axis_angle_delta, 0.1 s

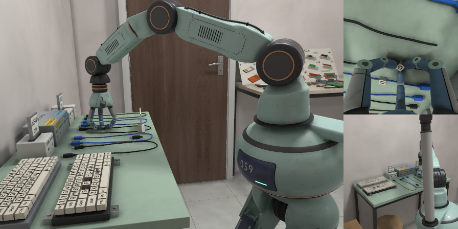R 341 -549 854, 1 0 -100, 76 -65 1, 17, tips 0 -17 133, 14 8 133, -15 8 133. Base. Camera 646 564 1173, -48 -85 -23, -87 49 -2

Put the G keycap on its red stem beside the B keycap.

position: 0.0 0.0 0.0; gripper: 0.1; thumb: 0.0 0.1 0.0; index: -0.2 -0.2 0.0; middle: 0.1 0.0 0.0
base: 0.0 0.0 0.0
